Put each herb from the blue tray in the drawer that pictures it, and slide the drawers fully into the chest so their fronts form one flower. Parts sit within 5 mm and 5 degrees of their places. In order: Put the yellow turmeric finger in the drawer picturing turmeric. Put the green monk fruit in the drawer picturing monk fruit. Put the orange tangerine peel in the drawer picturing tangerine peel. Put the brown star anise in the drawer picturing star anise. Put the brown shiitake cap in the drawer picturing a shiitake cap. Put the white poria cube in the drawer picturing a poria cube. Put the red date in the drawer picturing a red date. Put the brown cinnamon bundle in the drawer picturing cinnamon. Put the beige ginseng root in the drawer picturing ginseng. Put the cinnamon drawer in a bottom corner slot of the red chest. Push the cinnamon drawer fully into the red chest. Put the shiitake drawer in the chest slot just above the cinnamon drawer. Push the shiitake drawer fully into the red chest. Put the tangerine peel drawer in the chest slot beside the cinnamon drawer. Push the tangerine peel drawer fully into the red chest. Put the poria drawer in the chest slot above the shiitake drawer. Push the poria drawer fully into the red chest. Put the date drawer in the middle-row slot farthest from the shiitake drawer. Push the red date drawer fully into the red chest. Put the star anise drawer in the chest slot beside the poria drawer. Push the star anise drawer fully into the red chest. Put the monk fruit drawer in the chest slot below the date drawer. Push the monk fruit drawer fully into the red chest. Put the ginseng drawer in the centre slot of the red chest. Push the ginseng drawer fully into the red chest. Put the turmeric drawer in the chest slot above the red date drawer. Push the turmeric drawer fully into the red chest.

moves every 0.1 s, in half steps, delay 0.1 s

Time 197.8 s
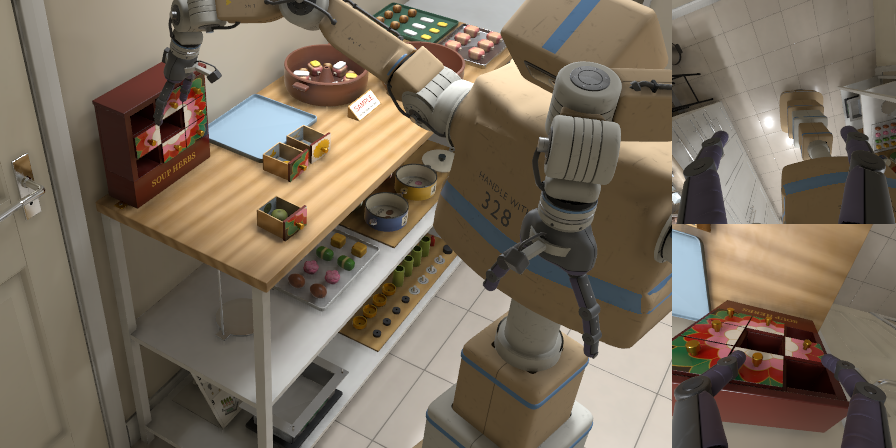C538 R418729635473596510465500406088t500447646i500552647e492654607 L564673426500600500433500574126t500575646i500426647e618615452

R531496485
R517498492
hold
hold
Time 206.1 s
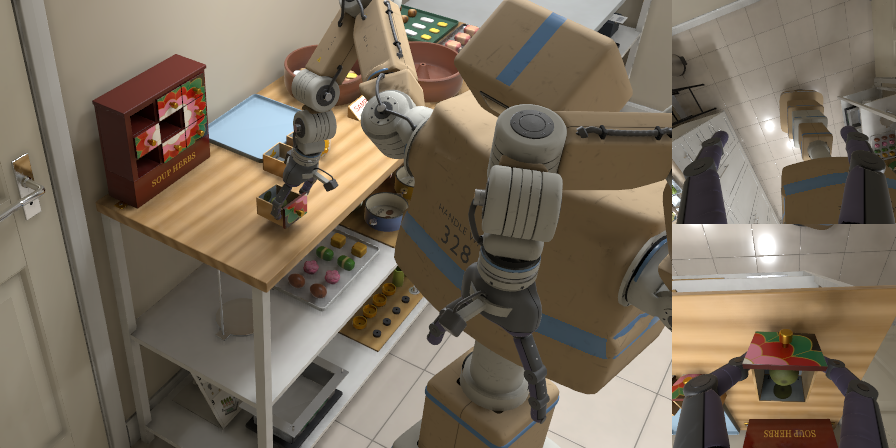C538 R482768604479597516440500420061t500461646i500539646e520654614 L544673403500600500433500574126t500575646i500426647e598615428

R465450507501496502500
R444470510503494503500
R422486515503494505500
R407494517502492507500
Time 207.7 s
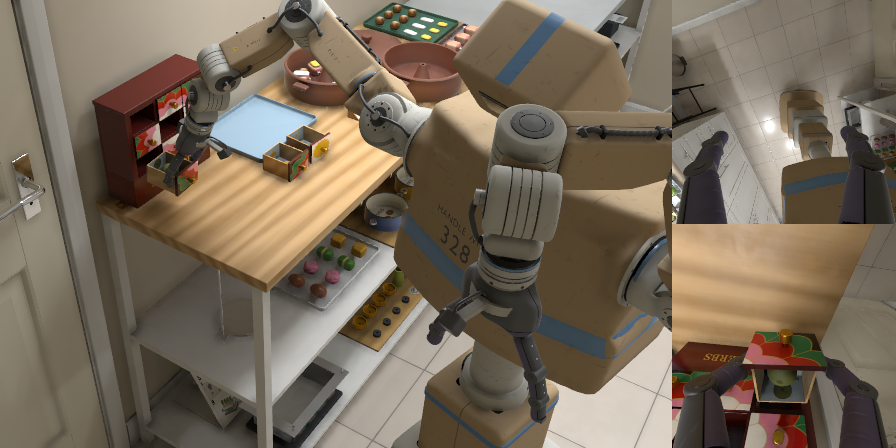C538 R422761619467593517454499411061t500461646i500539646e491663607 L544673403500600500433500574126t500575646i500426647e598615428

hold
hold
hold
hold
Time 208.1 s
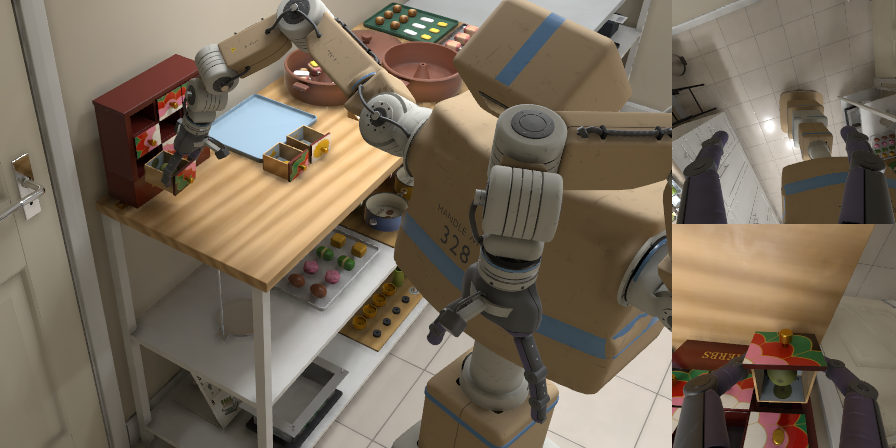C538 R421761620467593517454499411061t500461646i500539646e491664606 L544673403500600500433500574126t500575646i500426647e598615428

R497498505503500503500
R491498510505500505500
R491498512
R494498509
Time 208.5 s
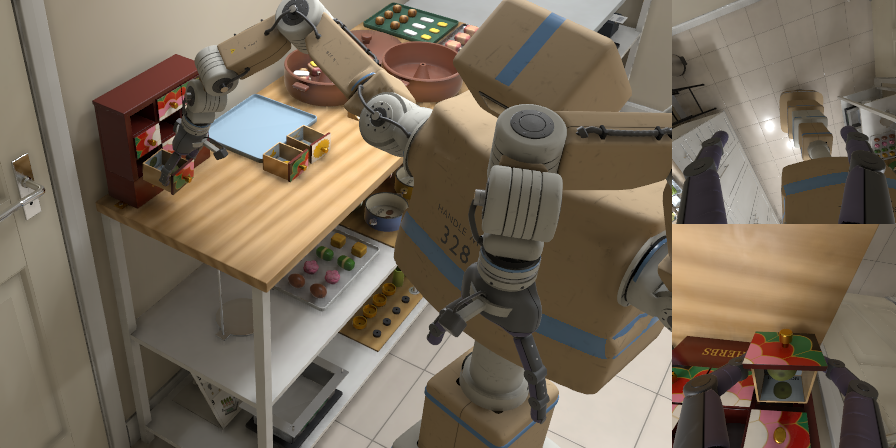C538 R419761621465592519454500411061t500461646i500539646e490664606 L544673403500600500433500574126t500575646i500426647e598615428

R494500509
R494500509
R489494510499502498500
R483490508497506495500
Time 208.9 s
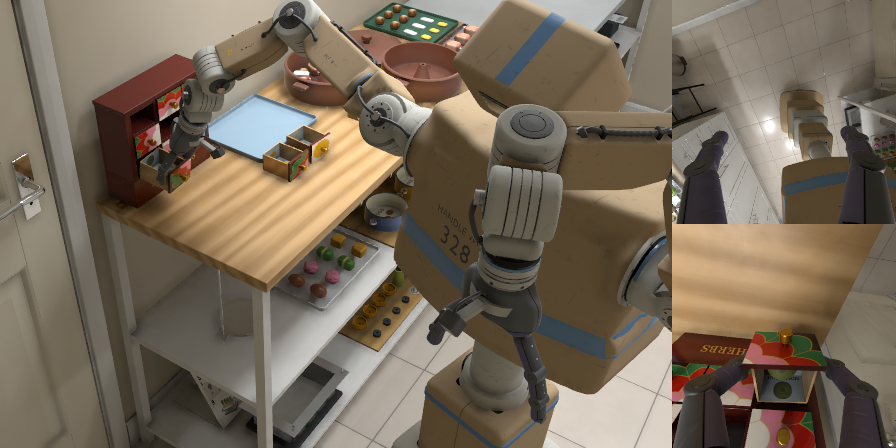C538 R417762623465592519454500411061t500461646i500539646e489666606 L544673403500600500433500574126t500575646i500426647e598615428

R475484508494510490500
R471484509493512486500
R475488510493510488500
R467484516500506500500
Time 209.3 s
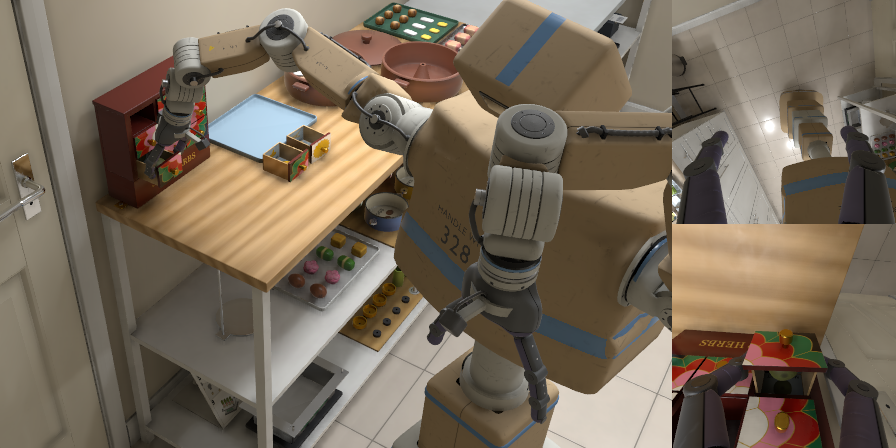C538 R412759625473595516448500415061t500461646i500539646e482671602 L544673403500600500433500574126t500575646i500426647e598615428

R472482522503504505500e457570460
R462470536507502512500e453562451
R492494523501504502500e456522447 Le494502500
R506508500498500493500e469496461
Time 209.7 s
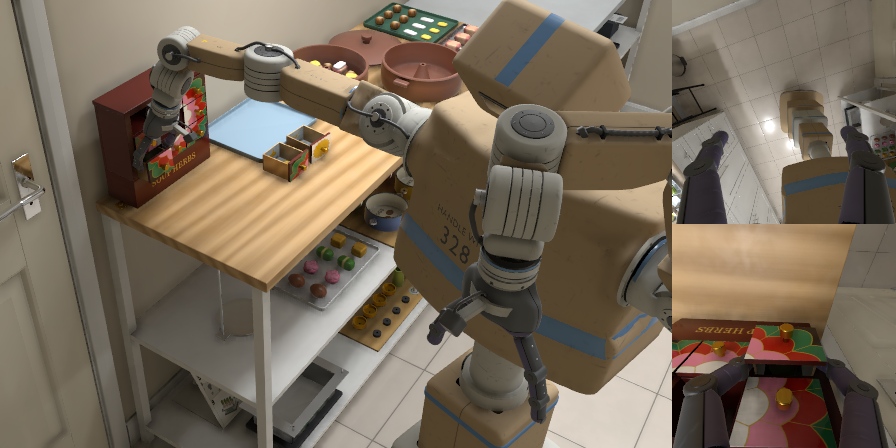C538 R406758629472594517446499416061t500462646i500540647e473684594 L545673403500600500433500574126t500575646i500426647e598615428

R510512494496496491500e486488482
Re497494497
hold
hold
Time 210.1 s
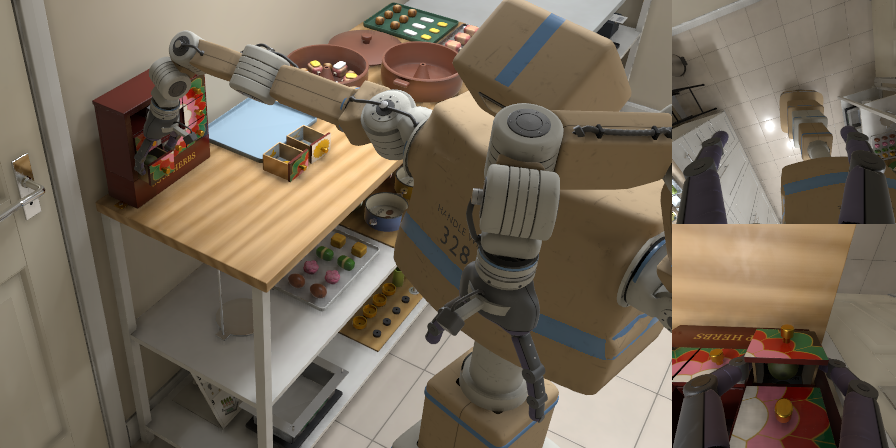C538 R407759628476596514446499416061t500462645i500540646e470683589 L544672403500600500433500574126t500575646i500426647e597615429

Rt500523495i500464491
Rt500511499i500483498
Rt500499500i500501500
Rt500498500i500503500
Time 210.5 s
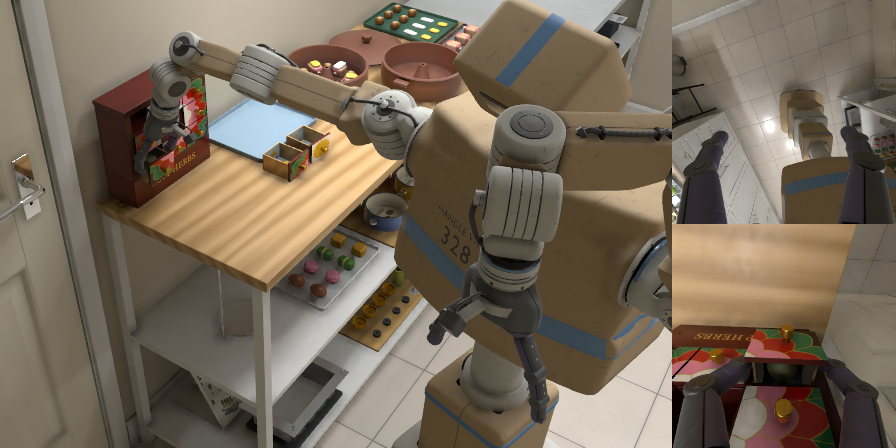C538 R407759628476596515446499416062t500461646i500540647e470683589 L544673403500600500433500574126t500575646i500426647e598615428

R504496501t500496500i500505500
Rt500487500i500512500
Rt500487500i500512500
Rt500491500i500506500
